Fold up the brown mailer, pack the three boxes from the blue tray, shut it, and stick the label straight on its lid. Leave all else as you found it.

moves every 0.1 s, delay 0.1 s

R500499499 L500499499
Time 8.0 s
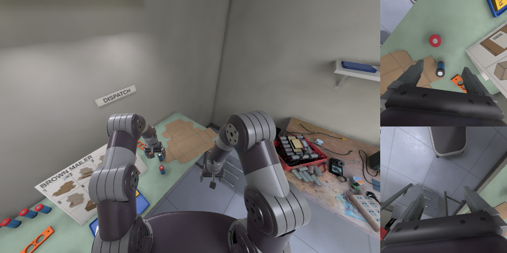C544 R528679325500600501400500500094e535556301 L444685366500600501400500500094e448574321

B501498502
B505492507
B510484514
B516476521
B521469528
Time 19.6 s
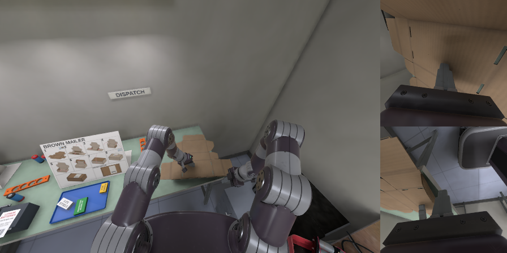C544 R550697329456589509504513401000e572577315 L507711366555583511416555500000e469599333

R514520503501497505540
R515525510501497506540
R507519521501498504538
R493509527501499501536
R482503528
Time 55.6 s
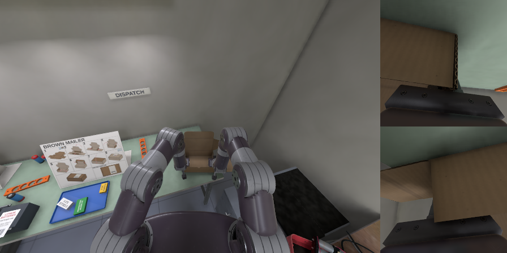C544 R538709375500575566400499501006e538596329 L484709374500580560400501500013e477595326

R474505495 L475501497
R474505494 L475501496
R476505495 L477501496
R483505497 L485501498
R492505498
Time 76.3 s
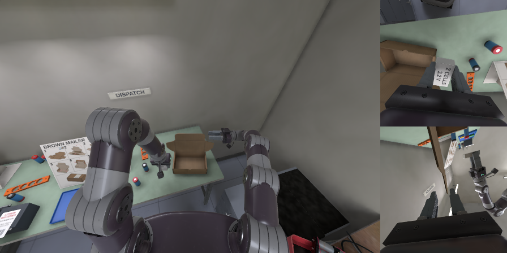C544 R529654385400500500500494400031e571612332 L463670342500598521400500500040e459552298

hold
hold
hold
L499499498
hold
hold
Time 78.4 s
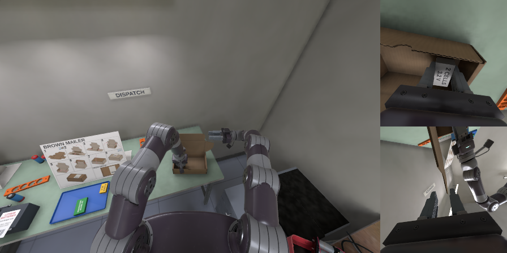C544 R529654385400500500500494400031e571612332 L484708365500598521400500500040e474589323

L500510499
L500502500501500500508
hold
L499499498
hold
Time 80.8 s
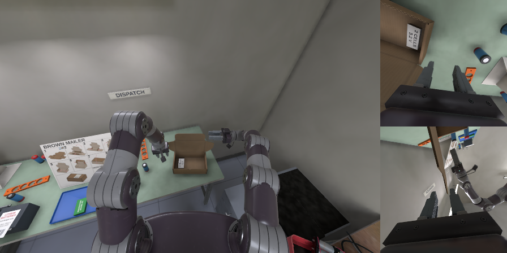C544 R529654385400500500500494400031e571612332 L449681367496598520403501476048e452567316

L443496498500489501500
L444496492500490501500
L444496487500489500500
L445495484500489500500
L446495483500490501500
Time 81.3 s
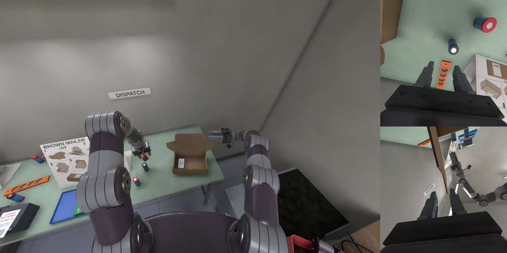C544 R529654385400500500500494400031e571612332 L421679363492598519409501458048e436566312

L446496482500490501500
L446496481500489501503
L449496476500490501500
L450496472500491501500
L451496469500491501500
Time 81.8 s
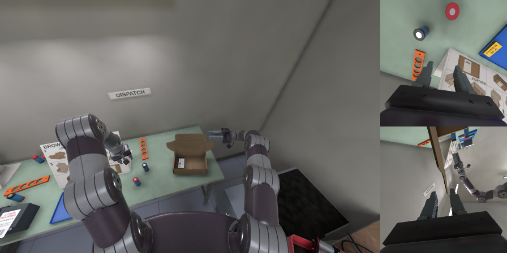C544 R529654385400500500500494400031e572612332 L394677352489598518418501443051e423566306

L452496468500491501500
L455496466500491500500
L457496464499491500500
L458496462499492501500
L460497460500493501500
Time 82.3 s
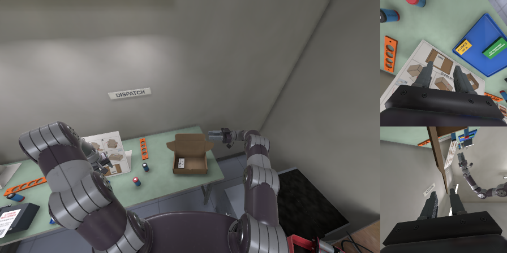C544 R529654385400500500500494400031e572612332 L371676335486598515427501432051e411565296

L462497457500494501500
L464497455500495501503
L467498454499496500500
L469499453499498500503
L472502452500502501500
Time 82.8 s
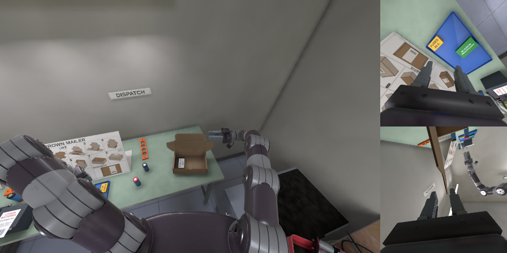C544 R529654385400500500500494400031e572612333 L353675313485598514432501426057e402566283

L475504454500506501504
L482509464500512500500
L489513477499517500503
L495517489499519501500
L499518497500519501503
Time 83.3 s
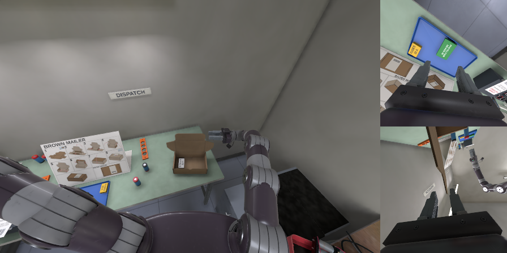C544 R529654385400500500500494400031e572613333 L345681298489598517417500444064e394571275

L501519501500519500500
L502519502500518500500
L501513501500511500500
L501504500501504501500
hold
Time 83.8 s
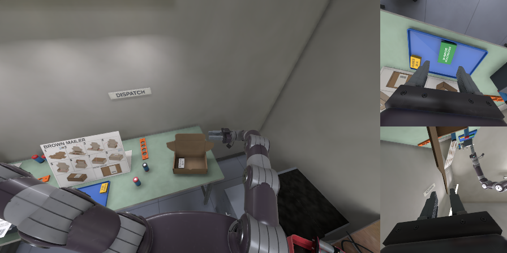C544 R529654385400500500500494400031e572612333 L345689299493598520406500465067e391577275

hold
L498514500500500500500
L495530501500501500500
L494538502500502500500
L495536501500502500500
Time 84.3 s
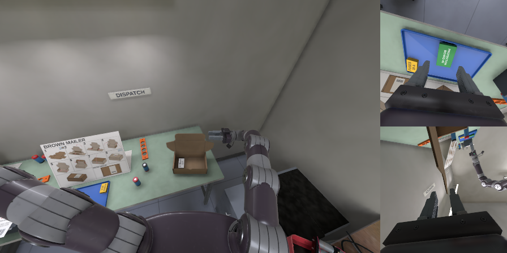C544 R529654385400500500500494400031e572612333 L343698299493598520406500467067e387586276

L498529500
L500519499
L501515499
L501513499
L501508499
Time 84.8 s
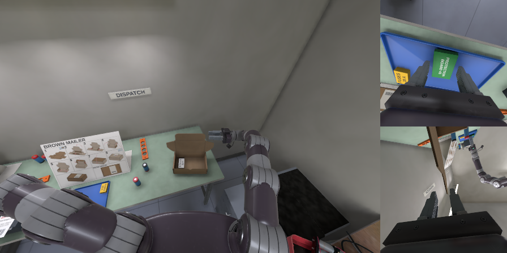C544 R529654385400500500500494400031e572612333 L343710300494598520405500467067e383596277

hold
hold
L501499499500500500497
hold
L501499500500500500497
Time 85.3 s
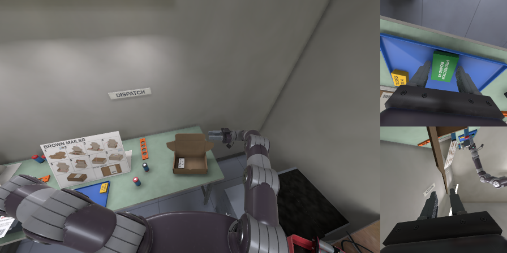C544 R529654385400500500500494400031e572612333 L343711300494598520405500467064e383596277

hold
L501498499500500500497
hold
L500499499500500500497
L500499499
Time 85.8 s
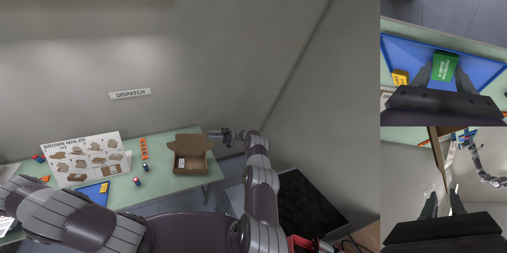C544 R529654385400500500500494400031e572612333 L343711300494598520405500467055e383596277

L501499499500500501497
hold
L501498499500500500497
hold
L501497499
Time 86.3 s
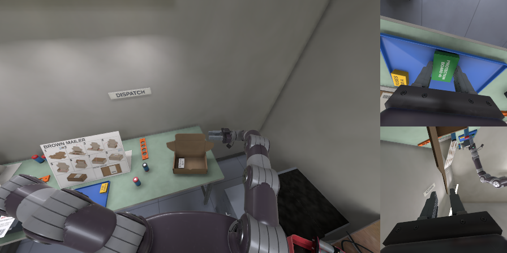C544 R529654385400500500500494400031e572612333 L342711300493598519405500467051e383596277

L501487499
L501474499
L501461499
L501453499
L501448499
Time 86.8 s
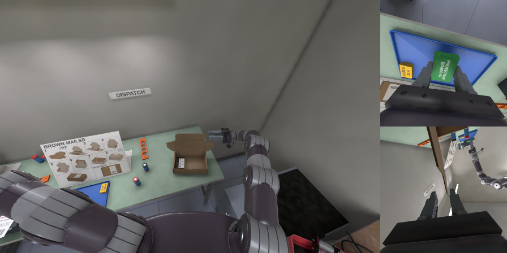C544 R529654385400500500500494400031e572612333 L343697300493598519405500467051e387585276

L503449499500499500500
L509454495500494500500
L516460492500489499500
L524470490500484499500
L529479491500482500500
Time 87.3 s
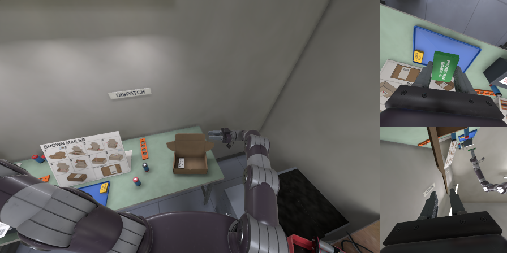C544 R529654385400500500500494400031e572612333 L348675297490598518411500454051e398566273

L533485497500482500500
L537487504500483499500
L541490515500488499500
L544492524500493499500
L544494531
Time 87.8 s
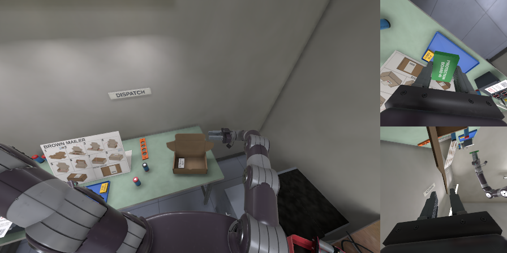C544 R529654385400500500500494400031e572613333 L367669302486598516425500434051e412556276

L542496533500501500500
L543498533500505499500
L545499533500508499500
L546499531500510499500
L546499531501511500500
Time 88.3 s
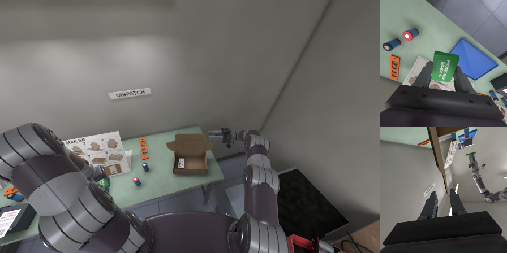C544 R529654385400500500500494400031e572612333 L390668319487598516420499440051e423553285

L546500531501511499500
L547500530501511499500
L549500524500512499500
L552500518500513499500
L555500512501514499500
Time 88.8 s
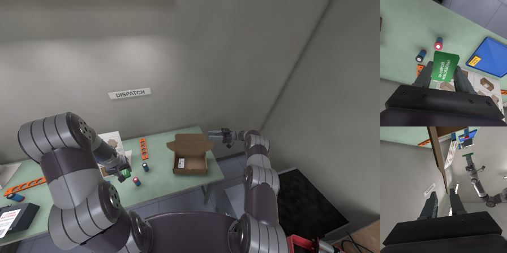C544 R529654385400500500500494400031e572612332 L414669333491598518409499458051e435552292

L556501510501515500500
L556501508500515500500
L556501509500515499500
L556501509500515499500
L556502509500515499500
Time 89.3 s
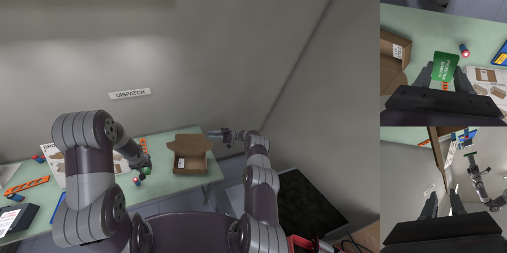C544 R529654385400500500500494400031e571612333 L442669338495598520402499482051e448551294

L557502508500515499500
L553502507500514499500
L535501504501509499500
hold
hold
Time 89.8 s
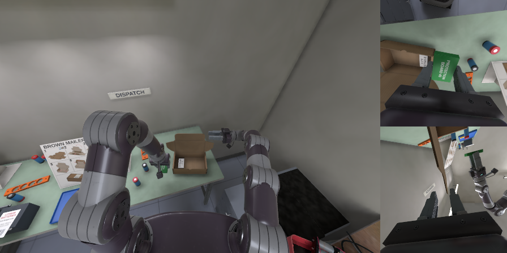C544 R529654385400500500500494400031e571612332 L462670342499598521400499500051e458553296

hold
L500500499
hold
L510502504
L526506513
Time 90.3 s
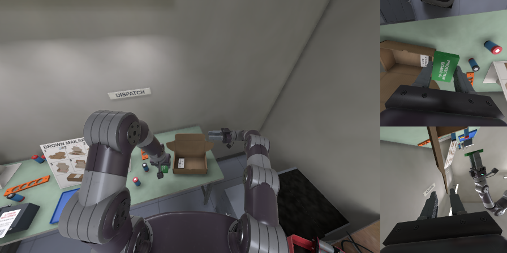C544 R529654385400500500500494400031e571612333 L464671342500598521400500500051e459553297

L539510520
L544512522
L545512522
L545511521
L545511522
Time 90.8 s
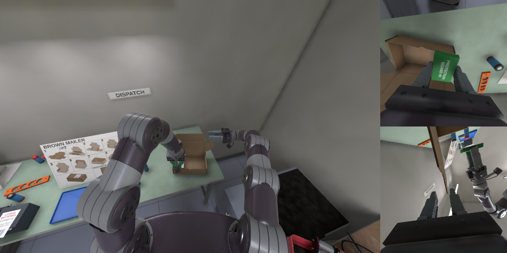C544 R529654385400500500500494400031e571612332 L485677353499598521400499500051e472562305

L545511522
L544511522
L545512522
L540518520
L530527515
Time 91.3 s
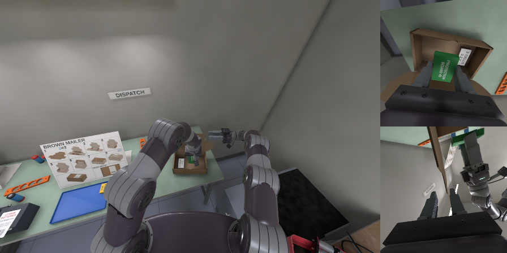C544 R529654385400500500500494400031e571612332 L508684365499598520400499500051e485576312

L519535509
L508540503
L501539500
L498536499
L499529499
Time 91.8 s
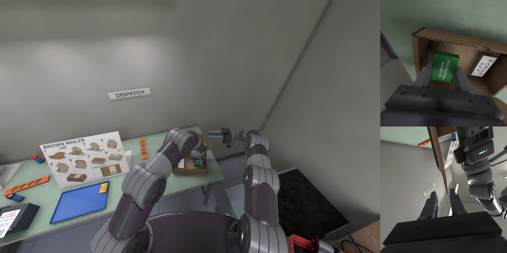C544 R529654385400500500500494400031e571612332 L513703368500598521400500500051e490593318

L499523499
L499514499
L498507499
L499501500500500500509
hold
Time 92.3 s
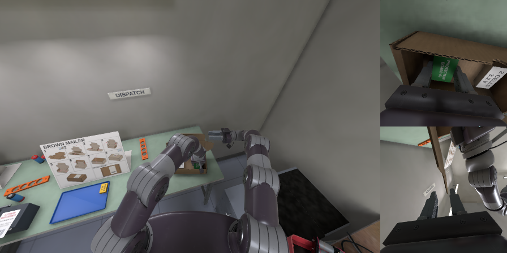C544 R529654385400500500500494400031e571612332 L513711368500598521400500500056e491599319

hold
hold
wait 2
L499485499
L499470499
L499456499
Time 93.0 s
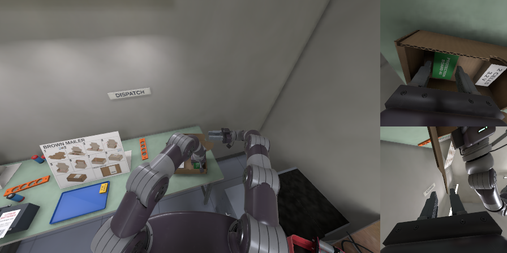C544 R529654385400500500500494400031e571612332 L513705368500598521400500500060e490594318

L498451498
L491450497
L482455494499499500500
L466469489498498500500
L452484485498497500497
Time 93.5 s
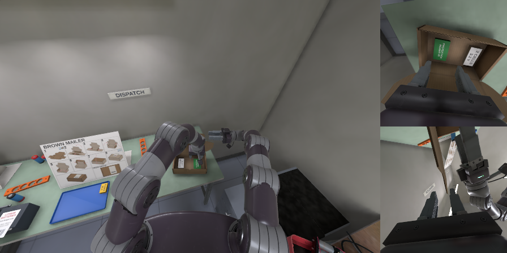C544 R529654385400500500500494400031e571612332 L506683366500598520400500499060e483575312

L444492483498497500500
L444495483498498500500
L445495483498498500500
L444495483498497501500
L443496483498497501500
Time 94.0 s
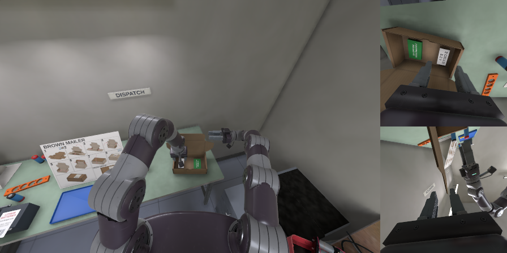C544 R529654385400500500500494400031e571612332 L478680358500598518400501495057e467565309

L444497483498497501500
L444498483498497500500
L444498483498497500497
L444499483498498500500
L444500482498498501500
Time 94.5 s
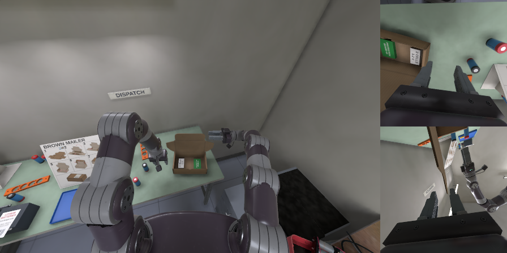C544 R529654385400500500500494400031e571612332 L450679350500599515400501490054e451561306

L444501483498497501500
L444501483498497501500
L444501483498497500500
L445501483498497500500
L445501483498497501500
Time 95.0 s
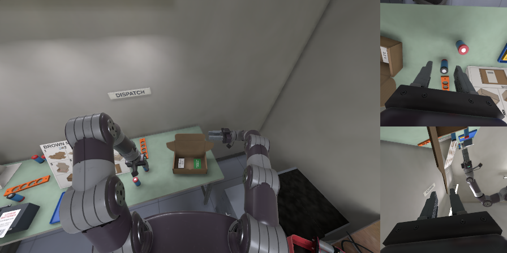C544 R529654385400500500500494400031e571612332 L422679341500599512401502485054e434561302

L444502483498497501497
L444503484498498501500
L444505484498498501500
L445508484498497501500
L445512483498497501500
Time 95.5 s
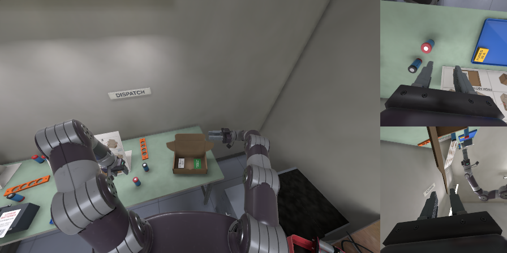C544 R529654385400500500500494400031e572612333 L393682333499600509402501481051e418566299

L447515484498497501500
L448518484498498500497
L448520484498498501500
L451519485499498501500
L469512490
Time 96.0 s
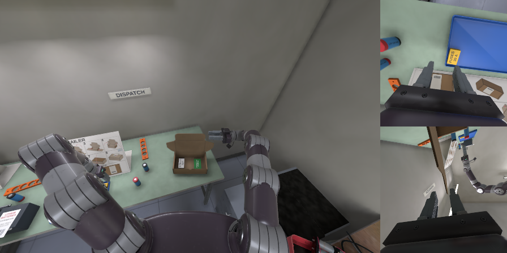C544 R529654385400500500500494400031e572612332 L367691325500600505403501477048e401578296

L488504495500499501500
hold
hold
hold
hold
